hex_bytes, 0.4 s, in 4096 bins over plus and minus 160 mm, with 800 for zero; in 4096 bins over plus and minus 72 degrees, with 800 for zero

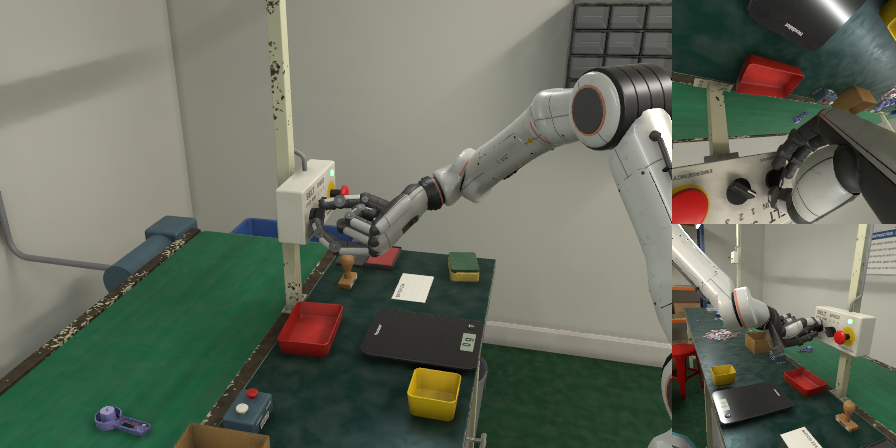R -35 471 1144, -95 -14 28, -29 72 -63, 22, tips 20 44 176, 34 88 177, 9 87 178, -14 61 79, -32 60 72. Camera 1464, -1 39 92, 100 3 0

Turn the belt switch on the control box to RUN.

7B18517257E37F87F8D4F7C064289E8248C283E8078DE85F800800800800800800
